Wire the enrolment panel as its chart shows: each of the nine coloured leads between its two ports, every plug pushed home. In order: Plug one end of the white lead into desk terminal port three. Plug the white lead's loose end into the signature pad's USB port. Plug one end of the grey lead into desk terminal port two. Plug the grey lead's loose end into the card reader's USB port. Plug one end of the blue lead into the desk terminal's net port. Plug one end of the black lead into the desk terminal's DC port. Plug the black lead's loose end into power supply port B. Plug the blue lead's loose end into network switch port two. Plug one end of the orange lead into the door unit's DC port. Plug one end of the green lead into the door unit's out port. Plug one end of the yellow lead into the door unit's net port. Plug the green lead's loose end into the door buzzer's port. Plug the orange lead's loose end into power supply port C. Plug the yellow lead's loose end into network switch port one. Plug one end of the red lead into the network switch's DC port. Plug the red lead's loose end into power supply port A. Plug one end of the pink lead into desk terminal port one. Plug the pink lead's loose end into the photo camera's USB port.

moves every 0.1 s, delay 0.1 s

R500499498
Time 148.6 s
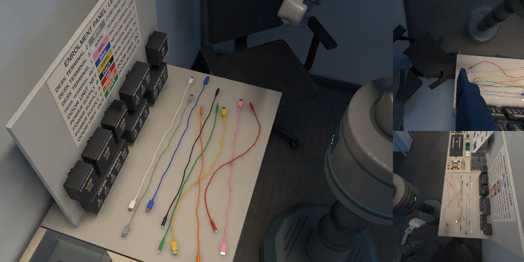C555 R583725510500600500448500415090e608585457

hold
R495498499501501501500
R488498499502504502500
R479498498503506503500
R470497497503508505500
R461496496504511506500
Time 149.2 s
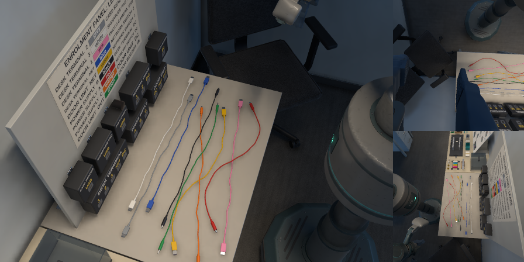C555 R579725510498600502444500417090e606585456

R453495494504513508500
R446494491504515510500
R439492488504518512500
R433490484503520514500
R427488478502521516500
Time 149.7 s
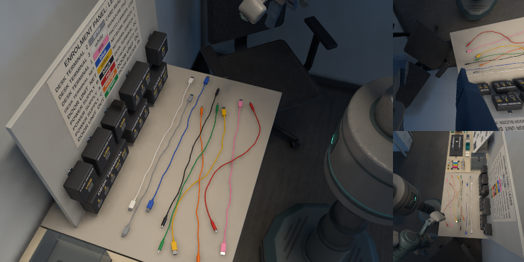C555 R554723507486598511425497434090e598585452

R424486473501523519500
R421483466499525520500
R420480459496526522500
R420478452494526523500
R423476446491526524500
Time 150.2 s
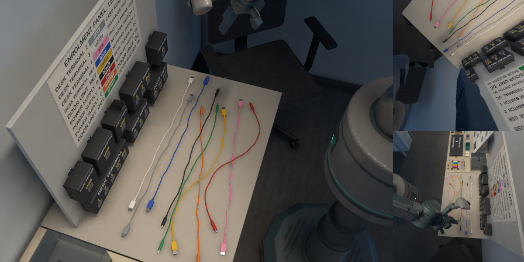C555 R515716494464591522409471470090e587585441

R426473439489526525500
R430470433486526525500
R435468427483526525500
R442468423481525526500
R451469421479524525500
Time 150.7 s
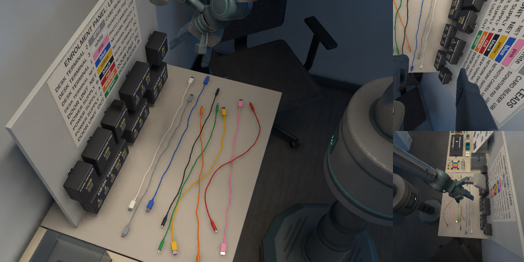C555 R478704465441576528427435522090e577586425

R460470420477523524500
R469471421476521523500
R478474422475519522500
R485475425475518521500
R492477429475517519500
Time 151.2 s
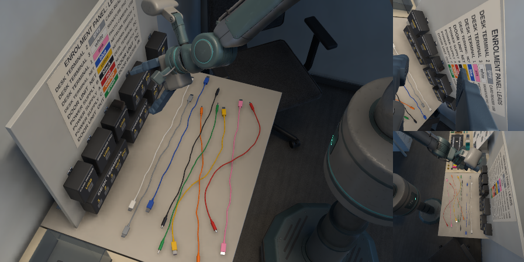C555 R458691425425558530476433570090e574586406

R498480434476515517500
R503482439477513515500
R506484444478512513500
R509486450480511512500
R511488456482509510500
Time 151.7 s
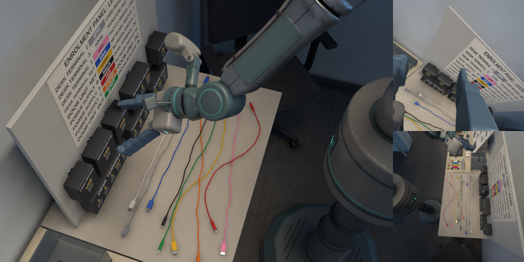C555 R456681392417547531515466593090e576586390

R511490462484508509500
R511491469487506507500
R510493476490505506500
R508494483492504504500
R506496489495502503500
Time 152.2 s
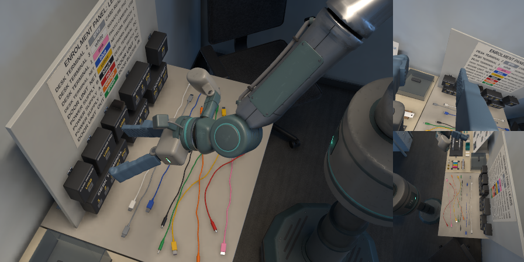C555 R460677373414541531532495595090e579586382

hold
R502498499
hold
hold
hold
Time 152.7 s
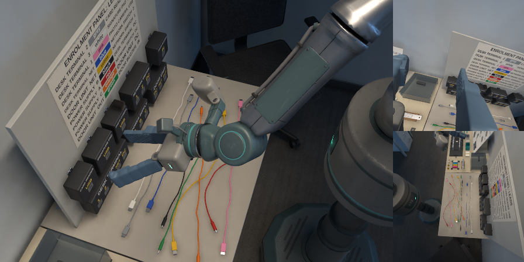C555 R461676370414540531534500594090e580586380

hold
hold
R504497501
hold
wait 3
B501495500
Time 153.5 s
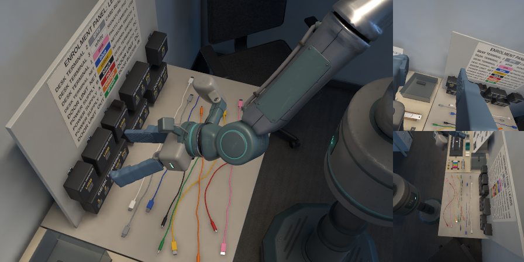C555 R462676370414540531534500594090e580586381

B503484500
B507470500
R504497505499500500500 B510457500
B512446500
B513440500
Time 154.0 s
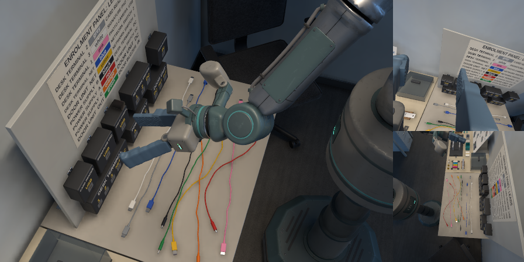C555 R466676383414541531534500594090e584585392

B514438500
B513440500
B512446500
B510456500
B507469500
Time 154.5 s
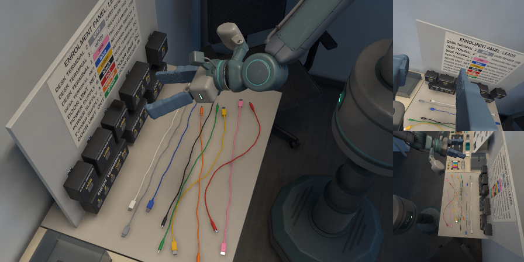C555 R476676412414541531534500594090e594586420

B503484500
hold
hold
hold
hold
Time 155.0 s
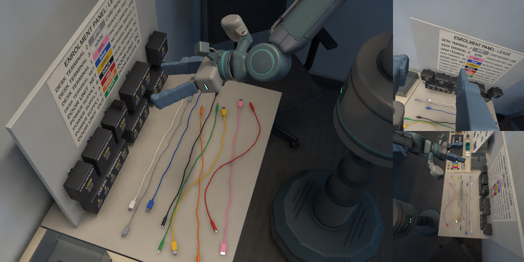C555 R478676416414541531534500594090e597586428

hold
hold
hold
hold
R502499501
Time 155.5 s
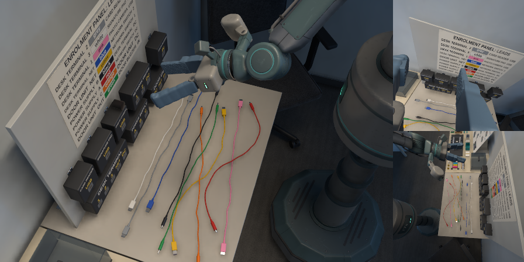C555 R478676417414541531534500594090e597585428

R502502501e499505500
R502505501e499509500
R502509500e498512499
R502512500e498515499
R502516501e498519499
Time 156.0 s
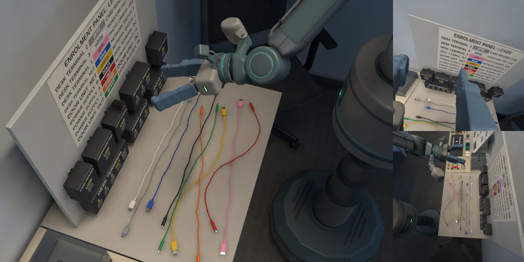C555 R478679417414541531534500594090e597588428

R502519501e498522500
R502521501e498523499
R502525500e496525498
R502525500e496525498
R501523500e497524499
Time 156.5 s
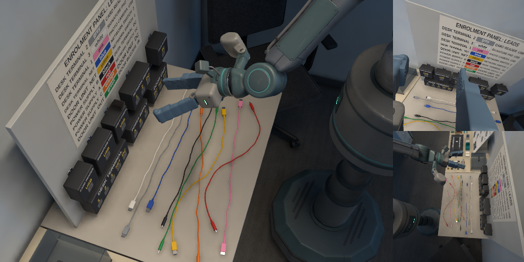C555 R478691417414541531534500594090e596599428

R502519501e499523500
R502520501e499523500
R502520501e498523499
R501520500e498523499
R501519500e499523499
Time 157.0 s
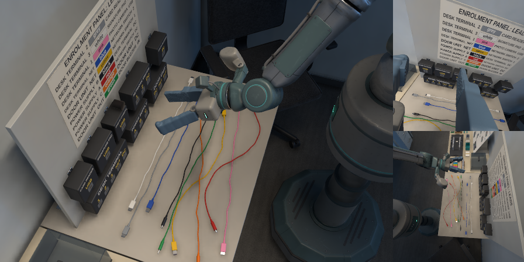C555 R478703417414541531534500594090e596610428

R502521500e499524499
R502522501e498524499
R502521501e498523499
R502519501e499522500
R502518500e500522500
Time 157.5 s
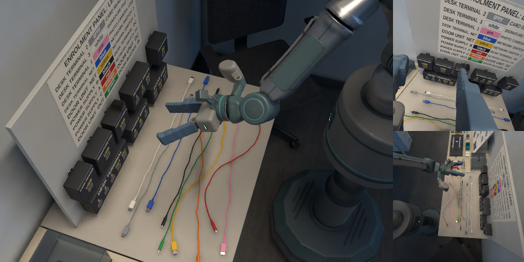C555 R478714417414541531534500594090e596622428

R502520500e499523499
R501521500e498523499
R501521501e498523499
R501519501e499523500
R502520501e499523499
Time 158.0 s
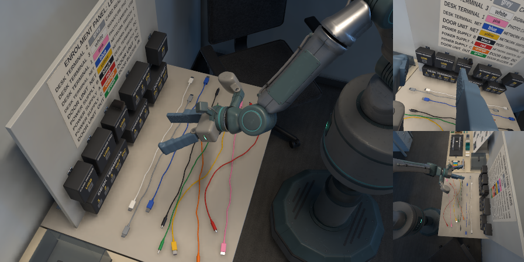C555 R478726417414541531534500594090e596633428

R502519500e499522500
R502520500e498523499
R502520500e499523499
R502520500e499523500
R501520500e499523499
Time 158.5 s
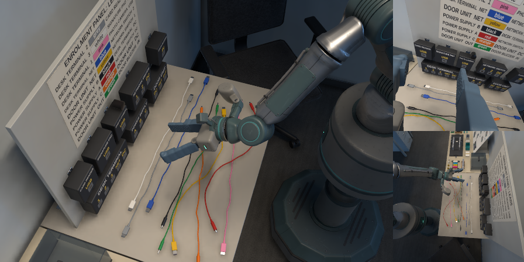C555 R478737417414541531534500594090e596644428

R501520501e499523500
R501521501e499523500
R502521501e499523499
R502521500e498523499
R502521500e498523499
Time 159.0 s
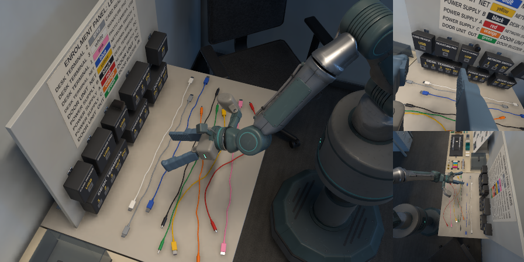C555 R478748417414541531534500594090e596655428

R501520500e499523499
R501520501e499523500
R501519501e499523500
R502520500e499523499
R502520500e499523499
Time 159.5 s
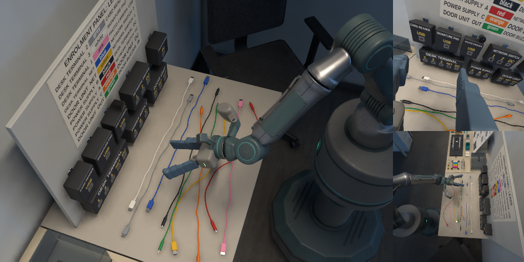C555 R478759417414541531534500594090e596667428

R502521500e498523499
R501520501e499522500
R501519501e499522500
R501518500e500522500
R501515500e501521501
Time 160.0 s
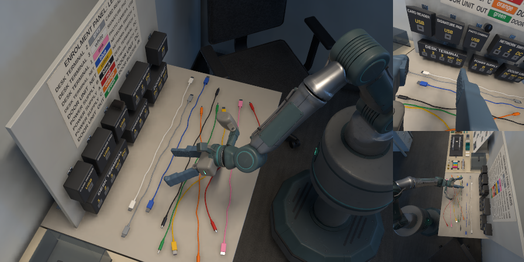C555 R478770417414541531534500594090e596678428

R502512500e502518501
R502508501e500513500
R502505500e499508499
R501502500
hold
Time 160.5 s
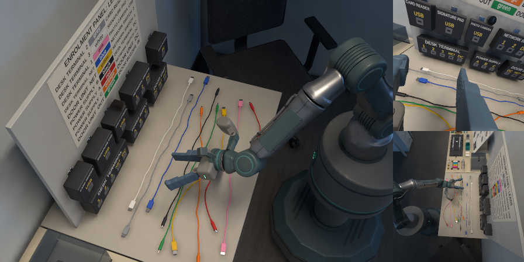C555 R478776417414541531534500594090e597685428

hold
hold
R499499501500498497500
R497500502500496493500
R491505506499493490500
R486511507499491488500
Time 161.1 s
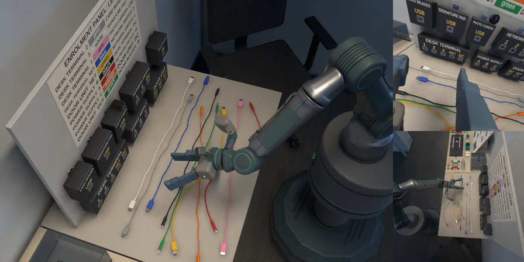C555 R477776418415545529531499595090e597685429

R483515509498489487500
R482515509498488488500
R481516510497487490500
R480516509496486492460
R480516509495484494460
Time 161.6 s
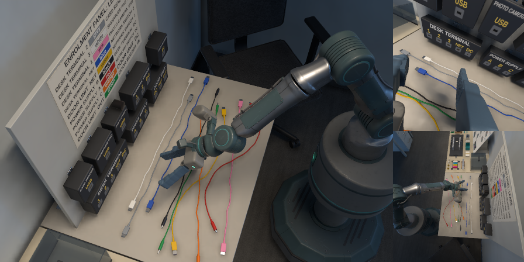C555 R468784422423562511512497599090e591687436

R482515509495484496460
R487512507496488498500
R490506504497492500500
R491502503498494502500
R492503504498494502500
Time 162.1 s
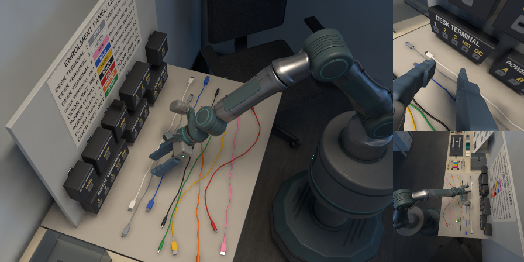C555 R460791425427567489489504599048e583692444

R493505504498494502500
R492508504498492503500
R487513506496489505500
R483520508495487506500
R485526508496488506500
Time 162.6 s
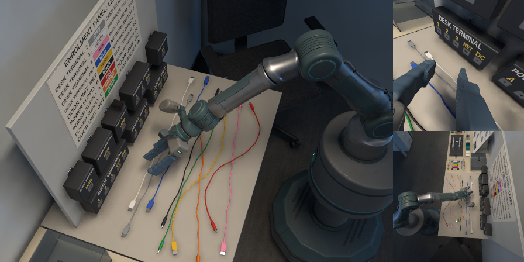C555 R454796427427564476475508596048e577697448

R492528504497492504500
R498522501498496502500
R501515500499498500500
R502510500
R505508499
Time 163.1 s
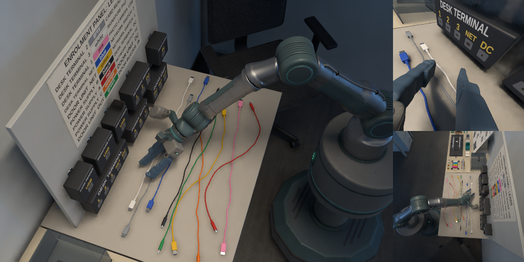C555 R450808429427558463462510592048e568707453

R514505497
R523501494
R530502491
R531502490
R532502490
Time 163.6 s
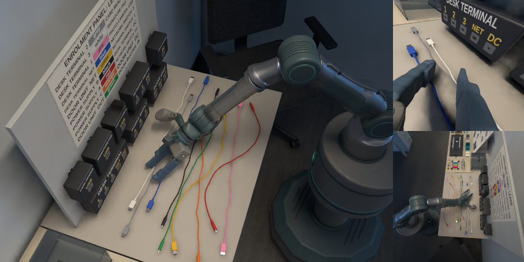C555 R456810427427558464462510592048e570704452

R531502491
R526502492
R520500493
R513495496500498499500
R504489494501497502500
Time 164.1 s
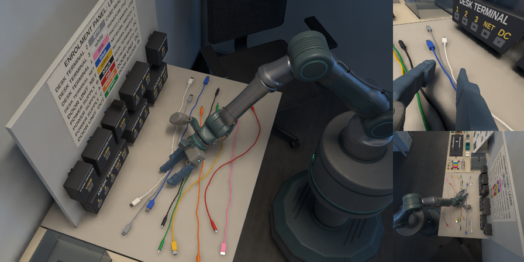C555 R468810424426557464463510592048e575699450

R489483486502494507500
R476483475502491510500
R466488467503490512500
R462492464503490514500
R462495463502490514500
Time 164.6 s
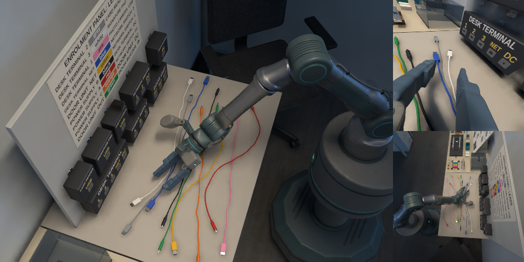C555 R461804415424550458452501587048e573701447

R466495468502492513500
R474495474501494511500
R483496482501496508500
R492497492500498505500
R498497498
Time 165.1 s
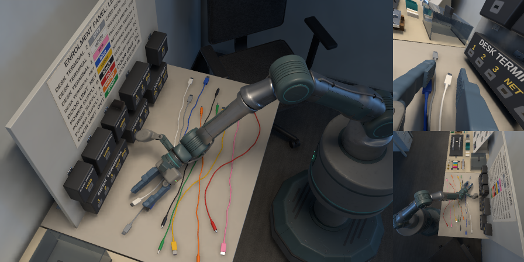C555 R444803400422537449441487580048e563714442

hold
hold
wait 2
R501498500
R500498500
hold
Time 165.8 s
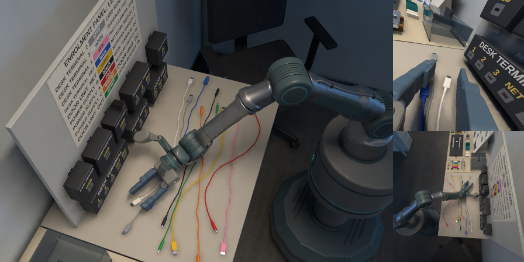C555 R443803399422535449441486580048e563715442

hold
hold
R502506498500499500472
R502513496
R502516497500499500500
R502511499
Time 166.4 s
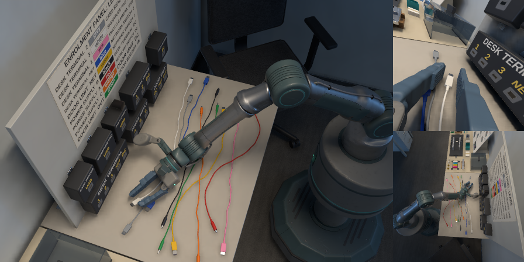C555 R443807398422536448441486579021e561717441

R502508501
R502510501
hold
hold
R502501501501499497524
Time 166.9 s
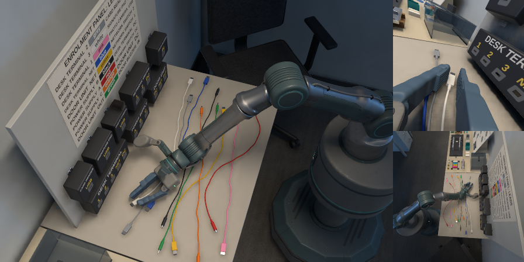C555 R443808398423535447440488579020e560719441

R503493500500499494500
R505487497500500491500
R506486494500501489500
R507491494501502487500
R507498495502503486500
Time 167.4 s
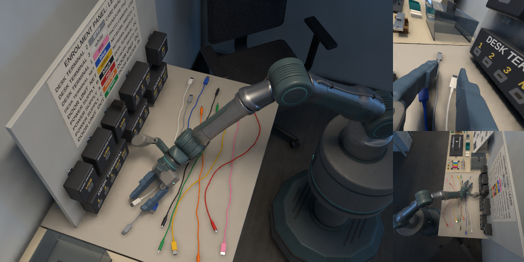C555 R445805396429546447439498580044e563715441

R507500494502505487500
R508501494503506489500
R508501494503506491500
R506502496503506493500
R504504498502505496500
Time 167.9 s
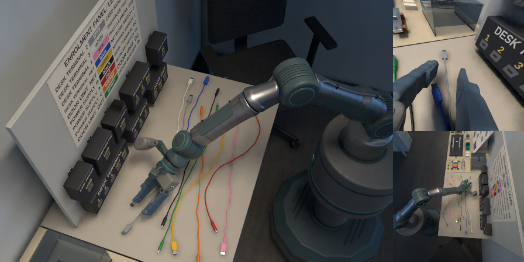C555 R448806393435561455447507585044e566711438

R503506498501503498500
R501508501
R498506505
R496503509
R495500510500500500500
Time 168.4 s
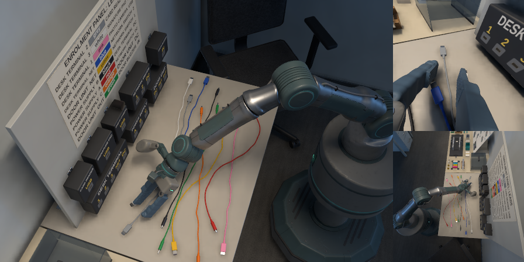C555 R447809394435564458451507587044e565713436

R496497508
R498495504
R500489502500499502500
R501485501499498504500
R500485502497497506500
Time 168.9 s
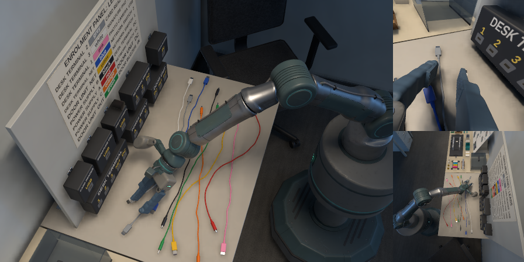C555 R445807396435563458450507586044e564713438

R498488503497497508500
R496492505497497509500
R496495505498498510500
R496498506499499511500
R495498507500500512500
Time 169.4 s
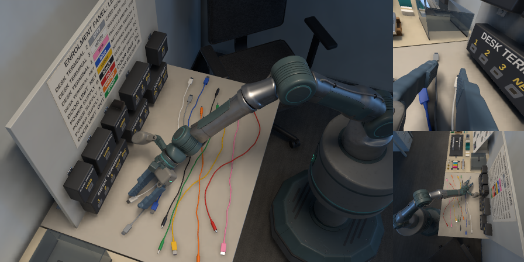C555 R443803398429551452446502584044e565712440

R495497508501501513500
R495497507502503512500
R496498506503503511500
R497498505503503509500
hold
